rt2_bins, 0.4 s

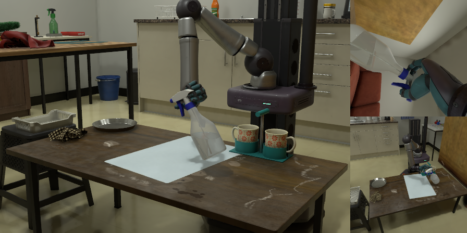R 527 -27 650, 100 9 -3, -6 86 51, 50, tips 16 13 125, 24 81 125, 7 75 126, -10 43 56, -22 42 51. Base. Camera 1644 780 916, -78 -59 -22, -60 80 0

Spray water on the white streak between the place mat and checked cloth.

0 131 188 134 103 124 154 163 128 128 128 128 128 128 128 128 128 128 128 128 128 128 128 128 128 128
